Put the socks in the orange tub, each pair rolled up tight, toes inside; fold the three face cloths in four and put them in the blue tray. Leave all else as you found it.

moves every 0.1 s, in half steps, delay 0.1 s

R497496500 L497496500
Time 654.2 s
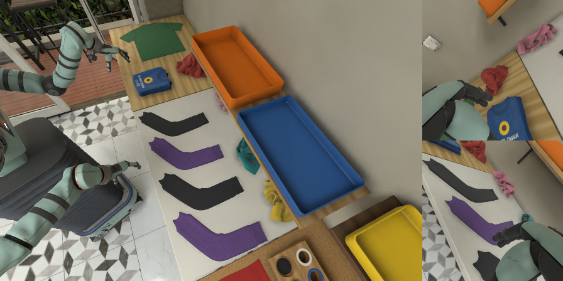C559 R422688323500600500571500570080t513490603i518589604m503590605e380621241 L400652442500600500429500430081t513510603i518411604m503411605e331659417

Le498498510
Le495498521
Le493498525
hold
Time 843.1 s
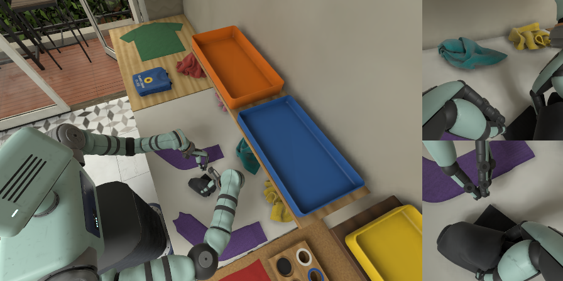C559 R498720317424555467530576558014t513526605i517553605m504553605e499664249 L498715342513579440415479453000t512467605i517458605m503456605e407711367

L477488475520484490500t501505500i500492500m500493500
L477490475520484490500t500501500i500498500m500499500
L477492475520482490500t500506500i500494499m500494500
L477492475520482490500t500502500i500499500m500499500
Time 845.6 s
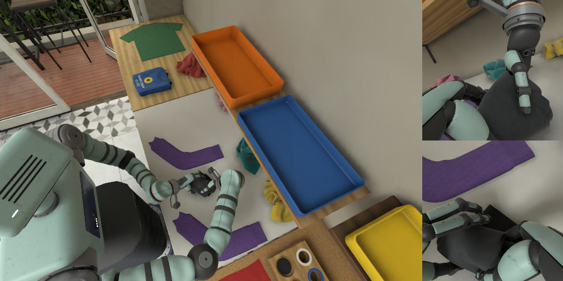C559 R498720317424555467530576558014t513526605i517553605m504553605e499664249 L492722324552585500447533422073t513503605i518418606m503417605e403717353

Lt500494501i500504500m500502500
Lt500502499i500499499m500502500
Lt500501500i500499500m500502500
L497498500t500495500i500503500m500503500
Lt500501500i499500500m500501500
Lt500495500i500504500m500502500
Lt500503499i500499499m501500500
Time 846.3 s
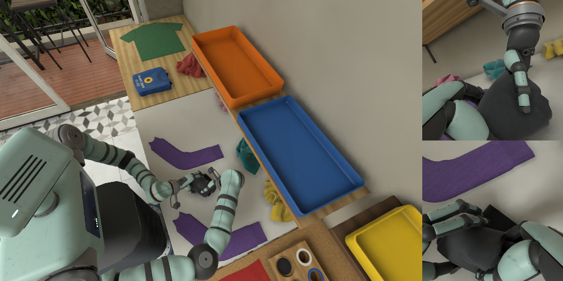C559 R498720317424555467530576558014t513526605i517553605m504553605e499664249 L492722324552585500447533422063t513498605i518423606m503421605e403717353

Lt500499500i500501500m500502500
L500498500t500502499m500502500
Lt500498500i500503500
Lt500492500i500507500m500503500
L497498500t500497500i500503500m500503500
Lt500496500i500502500
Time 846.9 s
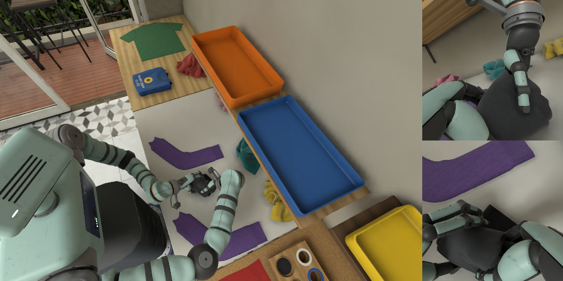C559 R498720317424555467530576558014t513526605i517553605m504553605e499664250 L492722324552585500447533422060t513497605i518426605m504423605e403717353

Lt500491500i500506500m500505500
Lt501485499i500509500m500506500
Lt501485498i500510499m500507499
L499498499t501488498i500509499m500508499
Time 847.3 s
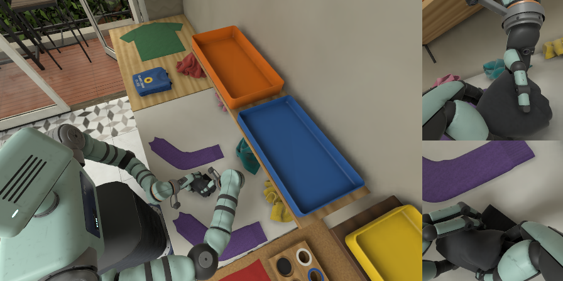C559 R498720317424555467530576558014t513526605i517553605m504553605e499664249 L492722324552585500447533422041t513485605i518434606m504430605e403717353

Lt500494499i500507499m500507500
L497498500t499500500i500502500m500504500
L497498500t499507501i500496501m500498501
Lt499511501i500492501m500495501
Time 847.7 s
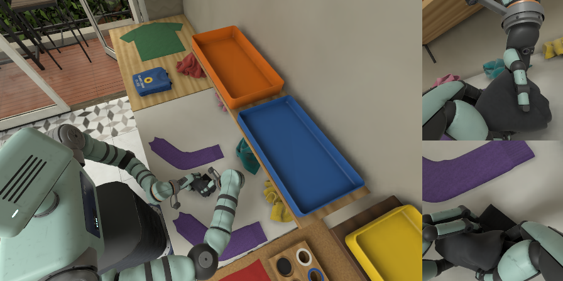C559 R498720317424555467530576558014t513526605i517553605m504553605e499664250 L492723324552585500447533422028t513479604i518439605m504437605e403717353

Lt500510500i500493500
Lt500506500
hold
hold
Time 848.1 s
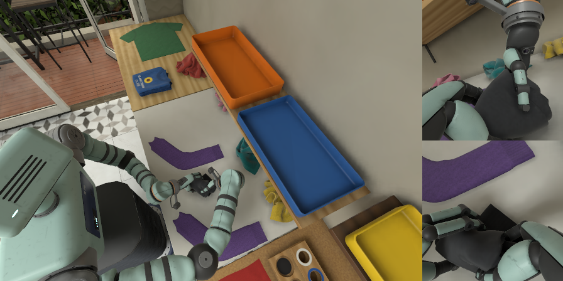C559 R498720317424555467530576558014t513526605i517553605m504553605e499664249 L492723324552585500447533422045t513490604i518432605m504432606e403717353

Lt500497500i500503500m500502499
Lt500493500i500504500
L499498499t501487499i500507500m500504499
Lt501482497i500510499m500506499
Lt501488498i500508499
Lt500494499m500505500
